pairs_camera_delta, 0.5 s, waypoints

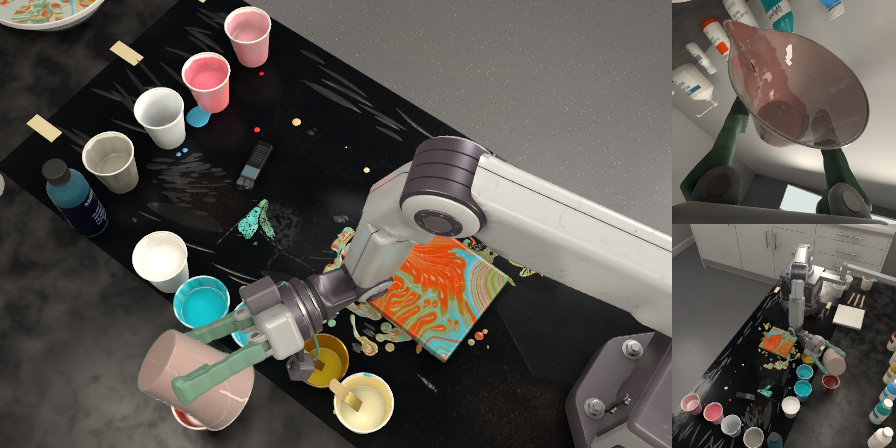R -159 148 762, -88 42 -20, 34 27 -90, 75. Camera 954, 0 -43 -90

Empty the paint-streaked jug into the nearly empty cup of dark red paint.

position x=-33 y=-9 z=+21 rotation rx=-7.6 ry=+19.9 rz=-2.9 grip=-2
